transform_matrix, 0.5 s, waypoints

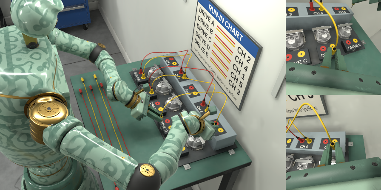R 641 -262 138, 77 19 -60, 24 -97 0, 11. L 480 -112 91, 70 -39 -60, -49 -87 0, 11. Base. Camera 124 -855 1052, 25 66 -71, 94 -35 0
right matrix: 0.586 0.243 0.773 0.641 0.146 -0.970 0.194 -0.262 0.797 -0.001 -0.604 0.138; gripper: 0.011
left matrix: 0.524 -0.487 0.699 0.480 -0.293 -0.874 -0.388 -0.112 0.800 -0.002 -0.600 0.091; gripper: 0.011
base: 0.000 0.000 0.000

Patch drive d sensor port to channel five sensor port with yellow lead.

right matrix: 0.586 0.242 0.773 0.681 0.146 -0.970 0.194 -0.254 0.797 -0.001 -0.604 0.121; gripper: 0.000
left matrix: 0.513 -0.484 0.709 0.516 -0.288 -0.875 -0.389 -0.131 0.808 -0.005 -0.589 0.077; gripper: 0.000
